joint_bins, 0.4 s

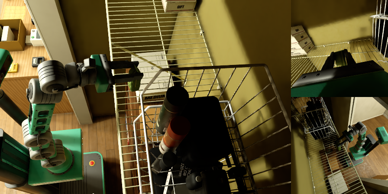R joints -12 -3 0 32 3 76 -2, 473 79 1758, 95 18 -26, 19 -98 0, 37. Torso joints 583. Camera 385 -350 2413, 14 44 -89, 99 -14 8

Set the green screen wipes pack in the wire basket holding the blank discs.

152 118 124 130 113 129 144 71 128
